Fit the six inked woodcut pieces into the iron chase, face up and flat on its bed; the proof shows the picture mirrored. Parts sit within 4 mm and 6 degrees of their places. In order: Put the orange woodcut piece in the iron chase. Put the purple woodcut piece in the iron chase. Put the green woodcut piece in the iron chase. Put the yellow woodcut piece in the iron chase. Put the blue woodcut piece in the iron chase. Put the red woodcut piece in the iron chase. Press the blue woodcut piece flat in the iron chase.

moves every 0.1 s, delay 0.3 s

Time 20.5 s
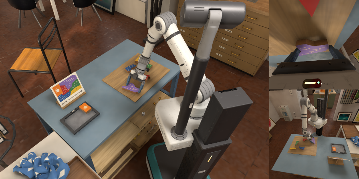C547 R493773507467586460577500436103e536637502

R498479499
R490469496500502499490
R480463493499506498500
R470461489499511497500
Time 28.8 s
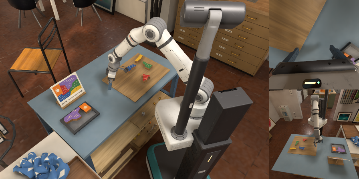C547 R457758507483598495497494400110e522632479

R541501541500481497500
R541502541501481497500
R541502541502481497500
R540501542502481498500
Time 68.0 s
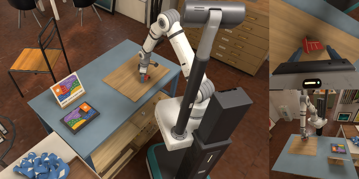C547 R513773535500600500481500402088e540633500

hold
hold
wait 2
R500494499
R499484499
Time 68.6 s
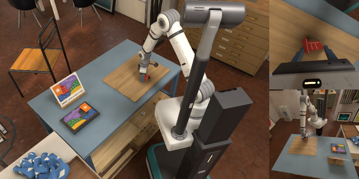C547 R513773535500600500481500402070e540633500

R492476494500503500490
R480475485500508500500
R468479475500515500500
R460484468499521500500
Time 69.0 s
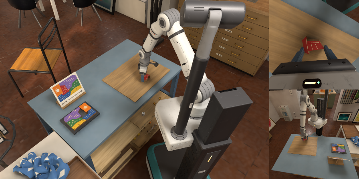C547 R513771535500600500481500402070e541631499

R456487465499525500500
R455491464499526500500
R454493464500527500500
R454494464500528501500
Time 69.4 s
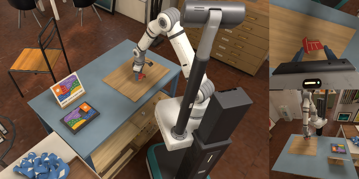C547 R502762526500600500463500407070e538626489

R453495464500528501500
R454497464499528501500
R454498464499528500500
R454498464499529500500
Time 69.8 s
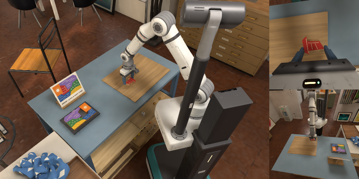C547 R483758511501600501431501428070e530626479

R454499463499529501500
R454500463500529501500
R454501464500529500500
R454501464500529500500
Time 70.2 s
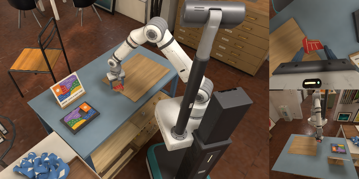C547 R464757496501600500408501461070e521630470

R454503464499529501500
R455504464499529501500
R455505464500528501500
R454507464500528500500
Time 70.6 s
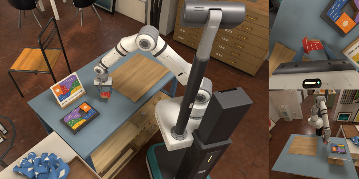C547 R446758481501600500400501502070e511636462

R458508466500526500500
R464510471499523501500
R472510478500517501500
R481510486500511501500
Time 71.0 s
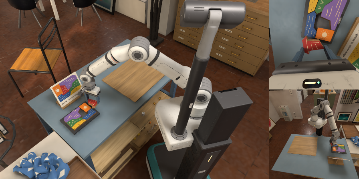C547 R427760466501600500409501541070e501647454

R489509492500506501500
R496507497
R499504499
hold
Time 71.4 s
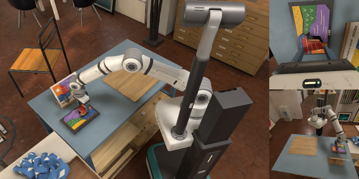C547 R415764456501600500422500563070e495658449

hold
hold
hold
hold
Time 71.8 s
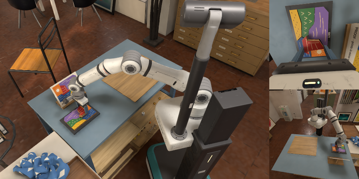C547 R414766455500600500424500565070e494660448

R500500502
R500501504
hold
R500502501
R500503500
R500505500
R500505500
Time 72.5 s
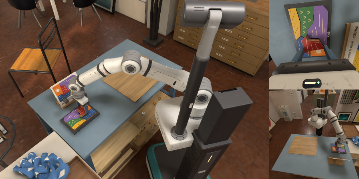C547 R414767456500600500424500565070e494661449

R500505500
R500503500
hold
hold
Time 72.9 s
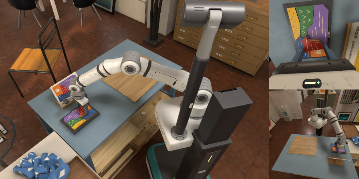C547 R414768456500600500424500565070e493662449

R500503500
R500506500
R500507500
R500505500
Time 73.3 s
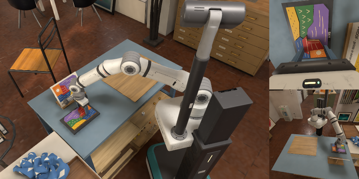C547 R414769456500600500424500565070e493662449

hold
R500501500
hold
hold
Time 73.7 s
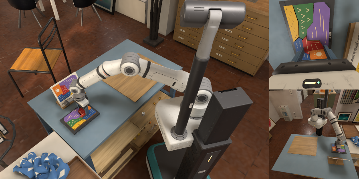C547 R414772456500600500424500565070e492664449

hold
R501500500500500500512
hold
hold
R500500500
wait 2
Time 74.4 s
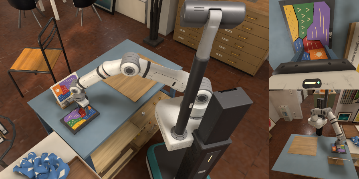C547 R414772456500600500424500565078e492664449

R500497500
R500491500
R501482500500500501500
R502472500500500504500
R504466500501500508504
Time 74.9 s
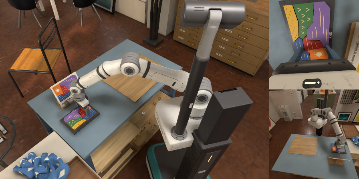C547 R414772456500600500424500565082e492664449

R506463499502500513500
R509465499502500516504
R510466499501500518500
R511468500501500516500
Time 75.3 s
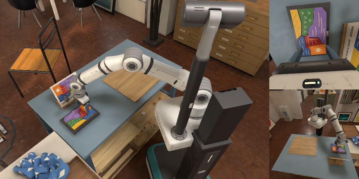C547 R414762456494600500424495565083e497654449

R511470499502501514500
R509474499501500510503
R507480499500500506500
R504487500500500503500
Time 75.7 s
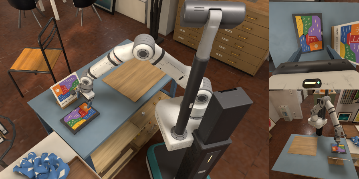C547 R418748456471596502427476564087e509636448

hold
hold
hold
hold
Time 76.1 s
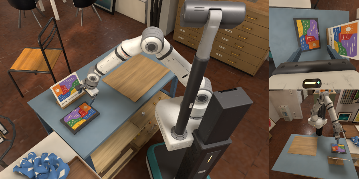C547 R422739455461592503431468565090e517627447

hold
hold
hold
hold
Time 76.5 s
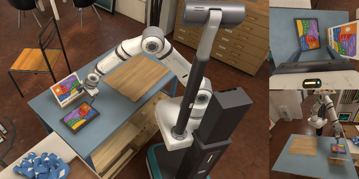C547 R422739455461592503430468564090e517627447

hold
hold
hold
hold
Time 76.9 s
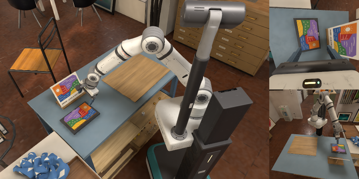C547 R422739455461592503430468564090e517627447

done
